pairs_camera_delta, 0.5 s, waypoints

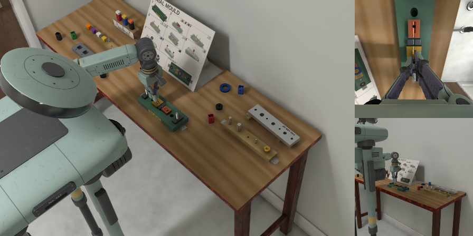R -93 -93 1883, 9 64 76, -75 55 -37, 4. Base. Camera 1437, -9 -64 -76

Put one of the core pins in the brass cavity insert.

position x=+1 y=+8 z=+9 rotation rx=+0.0 ry=+0.0 rz=+0.0 grip=-4 | base forward=+0 left=+0 turn_left=+0.0
